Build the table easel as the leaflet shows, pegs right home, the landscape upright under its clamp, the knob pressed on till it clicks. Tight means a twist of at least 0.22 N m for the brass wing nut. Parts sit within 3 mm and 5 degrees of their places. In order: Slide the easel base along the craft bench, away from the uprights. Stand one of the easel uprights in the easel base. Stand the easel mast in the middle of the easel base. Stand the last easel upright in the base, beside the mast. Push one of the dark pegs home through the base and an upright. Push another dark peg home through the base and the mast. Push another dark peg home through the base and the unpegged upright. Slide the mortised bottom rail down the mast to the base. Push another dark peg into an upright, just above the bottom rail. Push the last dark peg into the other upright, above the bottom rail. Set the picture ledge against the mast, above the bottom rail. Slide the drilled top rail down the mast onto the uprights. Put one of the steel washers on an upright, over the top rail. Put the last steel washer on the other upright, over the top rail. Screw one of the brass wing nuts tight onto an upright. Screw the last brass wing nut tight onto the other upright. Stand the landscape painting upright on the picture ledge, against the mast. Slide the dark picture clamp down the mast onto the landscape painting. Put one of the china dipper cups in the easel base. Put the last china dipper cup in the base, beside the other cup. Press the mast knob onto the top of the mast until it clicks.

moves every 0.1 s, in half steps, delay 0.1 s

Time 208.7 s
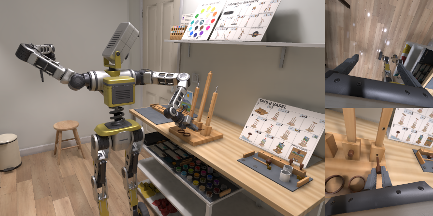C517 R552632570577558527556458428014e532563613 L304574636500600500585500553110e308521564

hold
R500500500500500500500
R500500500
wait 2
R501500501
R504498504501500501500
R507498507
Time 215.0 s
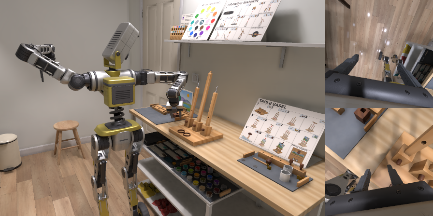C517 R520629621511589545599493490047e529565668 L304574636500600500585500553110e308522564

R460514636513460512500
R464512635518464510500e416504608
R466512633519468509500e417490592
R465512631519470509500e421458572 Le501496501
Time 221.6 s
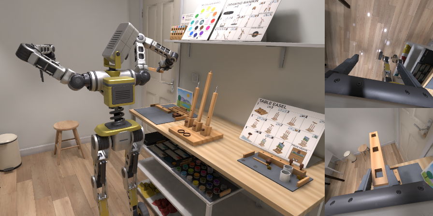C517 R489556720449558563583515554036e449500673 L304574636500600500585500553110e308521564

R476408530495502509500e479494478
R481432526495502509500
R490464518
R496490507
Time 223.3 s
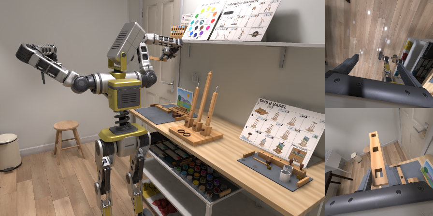C517 R499537703446558561582522552036e462499645 L319574613500600500585500553110e324522538

B440500500
B437500500
B434500500
B431500500
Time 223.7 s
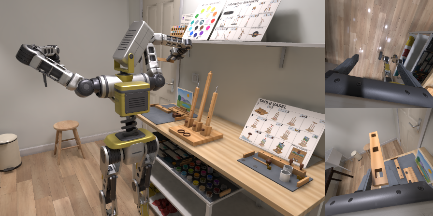C517 R513537680446558561582522552036e477499621 L333574590500600500585500553110e339522515

B429500500
B428500499
B428500499
B429500500
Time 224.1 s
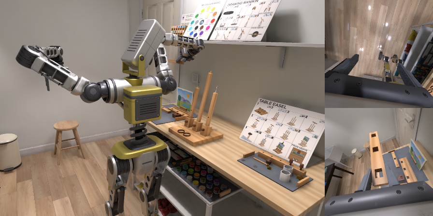C517 R530537653446558561583522552036e494499594 L350574563500600500585500553110e356522488

B430500500
B432500500
B434500500
B436500500
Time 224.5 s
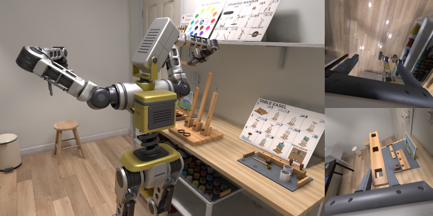C517 R547537627446558561583522552036e510499568 L366574537500600500585500553110e372522462

B440500500
B444500500
B448500499
B453500499
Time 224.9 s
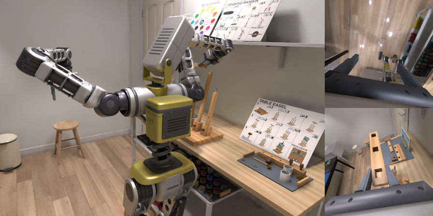C517 R561537604446558561583522552036e523499547 L380574515500600500585500553110e385522441

B459500500
B465500500
B471500500
B477500500
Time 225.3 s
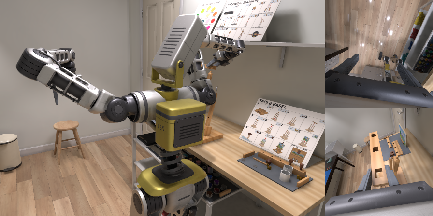C517 R570537590446558561583522552036e532499533 L389574500500600500585500553110e394522427

B484500500
B491500500
hold
hold
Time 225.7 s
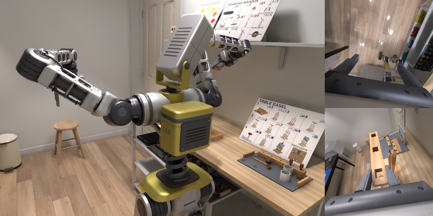C517 R573537584446558561583522552036e534499529 L393574495500600500585500553110e396522423

hold
hold
hold
R507504517
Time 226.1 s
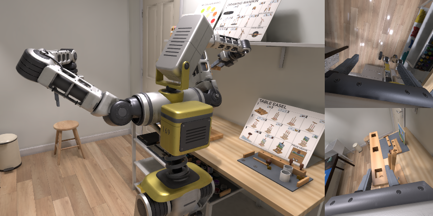C517 R573537585446558561583522552036e534499530 L392574496500600500585500553110e396522423

R511508529503500500500
R510508522
R505502507501500501500
hold
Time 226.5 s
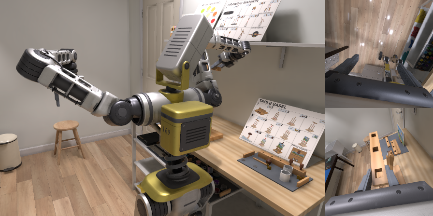C517 R575539589446557562583521552036e536500532 L393574496500600500585500553110e396522423

hold
hold
hold
hold
R513500509501500499500
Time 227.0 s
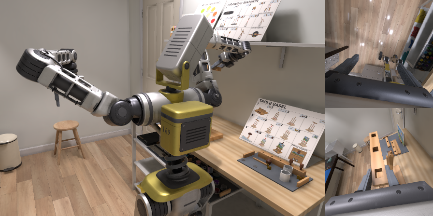C517 R575539589446557562582522552036e537500532 L392574496500600500585500553110e396522423

R528502520
R535506526
R535506524
R529506518
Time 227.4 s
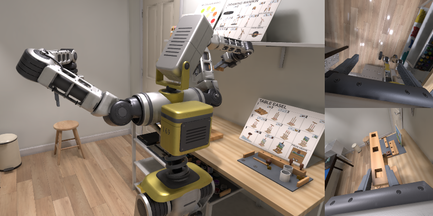C517 R582540594446558561582521553036e543501536 L393574496500600500585500553110e396522423

R522504514
R513506509
R507510504
R503514500
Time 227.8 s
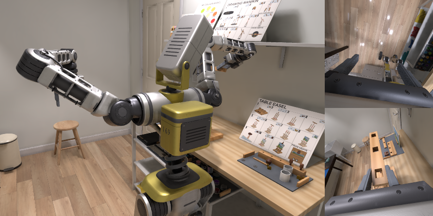C517 R585541596446557562583521553036e547502538 L392574496500600500585500553110e396522423

R499518499
R497520497e499500499
R496522496e497500497
R496524496e496502502
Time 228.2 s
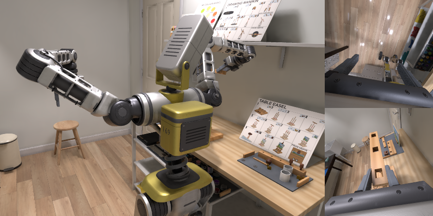C517 R585546595446557562583521552036e547503538 L392574496500600500585500553110e396522423

R494528497e495504506
R493542496e493506510
R490556493e494510513
R488566492e497512516
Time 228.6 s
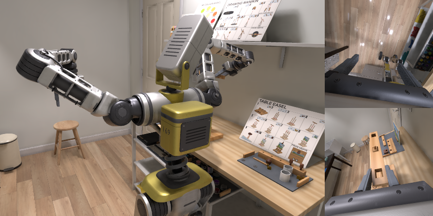C517 R583555594446557562583521552036e546504541 L392574496500600500585500553110e396522423

R487570491e498514517
R487566491e500514518
R490558493e501512517
R491544495e504510514
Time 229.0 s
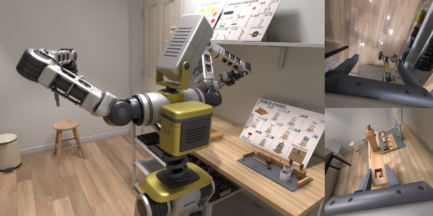C517 R580569593446557562583521552036e546507545 L392574496500600500585500553110e396522423

R494532495e502508510
R496526496e502506507
R494526497e505506507
R494534497
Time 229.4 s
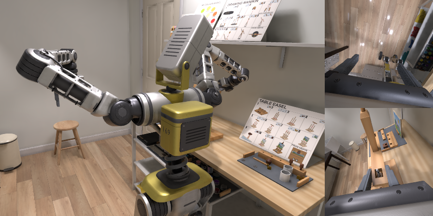C517 R579576592446557562583521552036e547509547 L392574496500600500585500553110e396522423

R491546495
R488566492
R485582489
R482590490
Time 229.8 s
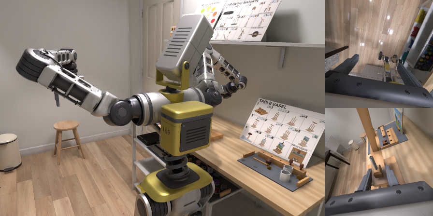C517 R576590590446557562582521553036e550514552 L392574495500600500585500553110e396522423

R482592490
R484590488
R484590491
R484590491
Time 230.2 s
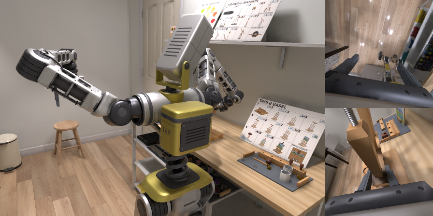C517 R573610588446557562582521553036e556524559 L392574495500600500585500553110e396522423

R484588491
R487568494
R493544496
R496528499
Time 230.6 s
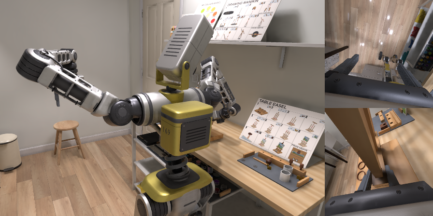C517 R570625586446557562582521553036e563533563 L392574495500600500585500553110e396522423

R497518500
R499508501
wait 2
R501500501
hold
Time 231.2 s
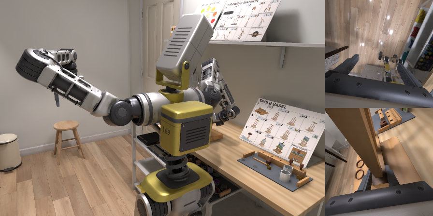C517 R569627586446557562582521553036e563534563 L392574495500600500585500553110e396522423

hold
hold
R500500500
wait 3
R500500500500500500510
R500500500500500500508
hold
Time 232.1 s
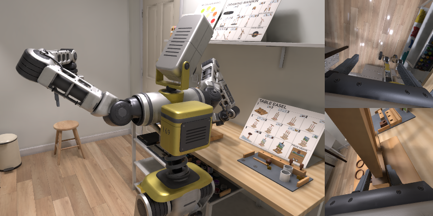C517 R569628586446557562583520553044e563534563 L392574496500600500585500553110e396522423

hold
R503498497
R509490490
R520480478
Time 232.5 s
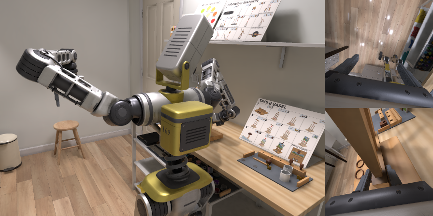C517 R570627585446557562583521553044e564534563 L392574496500600500585500553110e396522423

R532466464
R543464450497498495500
R558486429493490472500
R573512412490480448484
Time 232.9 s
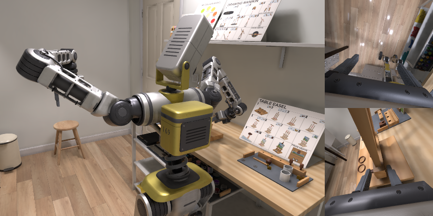C517 R580621573450564559583514555044e564532563 L392574495500600500585500553110e396522423

R581536406487472437500
R585548402482466436500
R591546399483460439500
R592538397483458441500
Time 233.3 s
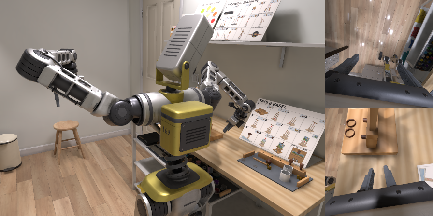C517 R599629552474587541566485574028e565542566 L392574496500600500585500553110e396522423

R592528397483456447500
R594518399483452450500
R595510400482450454500
R595502400482450457500
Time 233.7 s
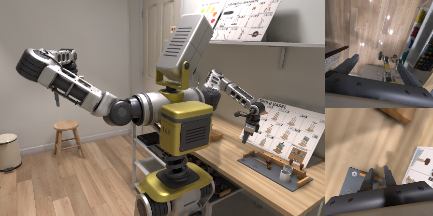C517 R619634530498597524528477593028e575553566 L392574496500600500585500553110e396522423

R594496401485448460500
R595490403487446461500
R595484406489446461500
R594484410489446461500
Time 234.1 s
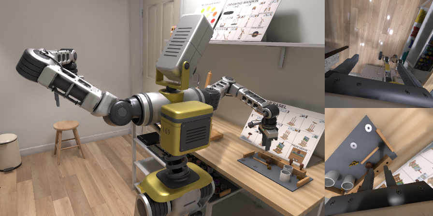C517 R640632508519597518483485597028e593560557 L392574496500600500585500553110e396522423

R586486419491450462500
R574492432495458466500
R553506453496470475500
R533518473498482485500
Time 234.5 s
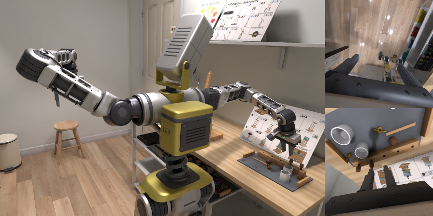C517 R656630493535591522451498587028e607563545 L392574495500600500585500553110e396522423

R515514489500492492500
hold
hold
R499500501500500500500
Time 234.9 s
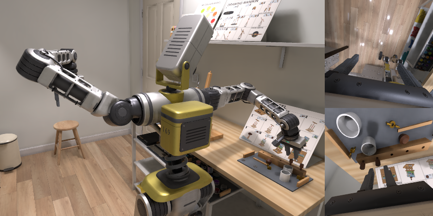C517 R658632492538590523448500585028e609563542 L392574496500600500585500553110e396522423

hold
hold
R500512500
R503524500
R503528500
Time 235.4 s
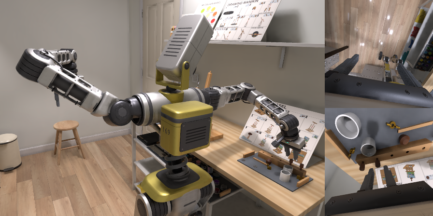C517 R658635492538590523448500585028e609564542 L392574496500600500585500553110e396522423

R500526500
R499520499
R500512500
hold
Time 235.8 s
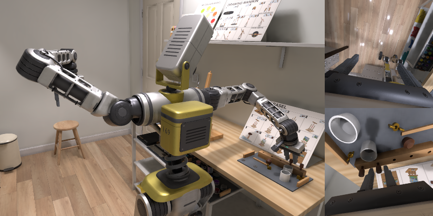C517 R658639492537590523448500585028e610564540 L392574496500600500585500553110e396522423

hold
R500500500500498500472
hold
hold
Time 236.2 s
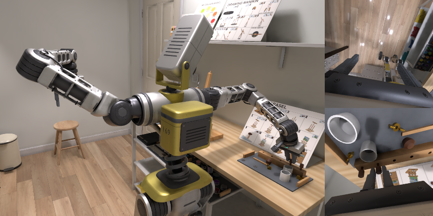C517 R658639492537590524447500585014e610564540 L392574496500600500585500553110e396522423

hold
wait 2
R500490500
R500478500
R500470500
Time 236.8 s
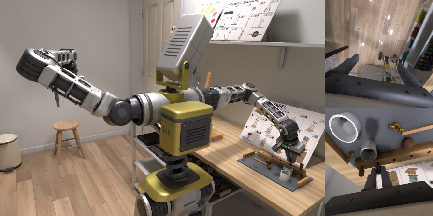C517 R658637492537590524447500585014e610564541 L392574496500600500585500553110e396522423

R500466500
R500466500
R500470500
R503468497500504500500
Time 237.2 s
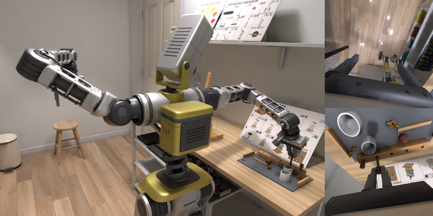C517 R658630492537590524447500585014e609563543 L392574496500600500585500553110e396522423

R506462487503510503500
R516452452510528509500
R524446414518548516500
R510458390522560520500
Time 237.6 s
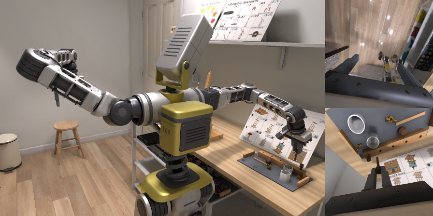C517 R661620482536591522467490594014e614564536 L392574496500600500585500553110e396522423

R489476380522564523500
R469490381521564522500
R453500385521566522500
R438504393522568520500
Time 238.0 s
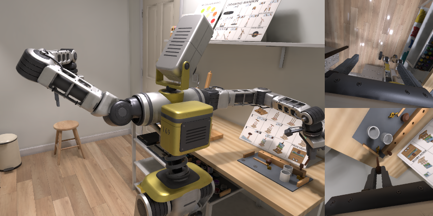C517 R655617456531593521518473594014e622565515 L392574496500600500585500553110e396522423

R431506400522568520500
R429506409522568517500e511494416
R432502417523570513500
R438498428525570509500
